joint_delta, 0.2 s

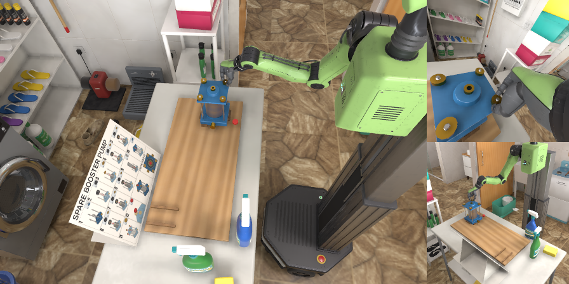R joints 7 23 106 -82 57, 521 -330 208, 15 12 -98, 65 -76 0, 11, tips 13 29 124, 15 64 125, 7 45 63, -10 43 55. Torso joints 909. Base. Camera 340 591 1169, 15 -52 -84, -98 -18 -7

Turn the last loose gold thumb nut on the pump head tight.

R499500500501513489t507521493i503481493m500500500r500500500 B500500500
